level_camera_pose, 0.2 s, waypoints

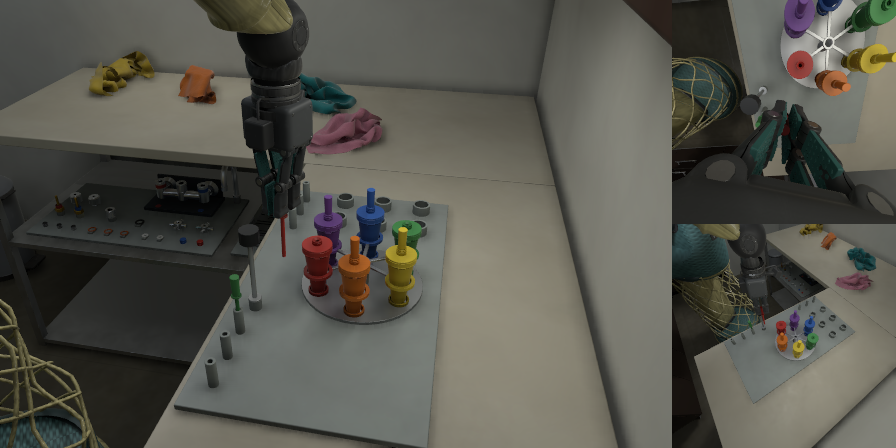R -78 403 718, -1 100 -2, 84 0 -54, 6. Camera 627, 0 53 85, 100 0 0
R481601430499600498584500446006

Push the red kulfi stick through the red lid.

R488598438500600499584500446000
